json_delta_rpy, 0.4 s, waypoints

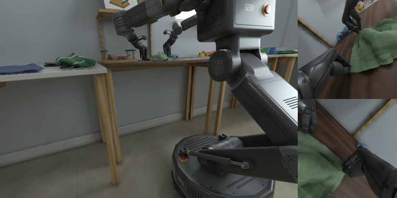R 644 -37 816, 1 0 -100, 99 14 1, 0, tips 15 34 125, 25 47 125, 3 50 127, -13 47 121, -27 49 109. L 656 160 795, 11 -18 -98, -52 83 -21, 0, tips 12 -43 123, 18 -50 125, 4 -50 124, -12 -47 122, -28 -49 109. Base. Camera -452 625 848, 87 -38 -32, -41 -91 -3

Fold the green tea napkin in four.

{"right": {"position": {"x": 21.2, "y": 8.3, "z": -4.2}, "rotation": {"roll": 0.0, "pitch": -0.4, "yaw": -1.1}, "thumb": {"thumb_x": 1.8, "thumb_y": 25.0, "thumb_z": -9.4}, "index": {"index_x": -5.8, "index_y": -10.8, "index_z": -4.6}, "middle": {"middle_x": 1.4, "middle_y": -9.5, "middle_z": -4.9}, "ring": {"ring_x": 0.0, "ring_y": -0.1, "ring_z": 0.0}, "little": {"little_x": 0.1, "little_y": 0.0, "little_z": 0.0}}, "left": {"position": {"x": 25.5, "y": 9.5, "z": -2.5}, "rotation": {"roll": 0.4, "pitch": 0.2, "yaw": 4.4}, "thumb": {"thumb_x": 5.1, "thumb_y": -19.3, "thumb_z": -8.2}, "index": {"index_x": 1.5, "index_y": 14.6, "index_z": -5.8}, "middle": {"middle_x": 0.8, "middle_y": 4.2, "middle_z": -2.2}, "ring": {"ring_x": 0.0, "ring_y": 0.1, "ring_z": 0.0}, "little": {"little_x": 0.1, "little_y": 0.0, "little_z": 0.0}}, "base": {"forward": 0.1, "left": 0.1, "turn_left": 0.0}}
